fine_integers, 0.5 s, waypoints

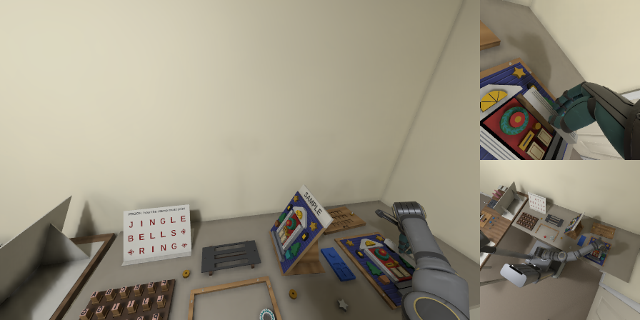R 344 -542 90, -5 11 -99, 0 -99 -11, 9, tips 13 28 104, 20 50 105, 5 49 105. Base. Camera 31 142 643, 91 -15 -39, -17 -99 0
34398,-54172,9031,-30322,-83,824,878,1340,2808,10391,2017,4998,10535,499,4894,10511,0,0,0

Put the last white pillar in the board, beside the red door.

34729,-55016,4637,-30464,-24,776,0,1440,4407,9891,1884,4250,10286,519,3979,10114,1,-3,0
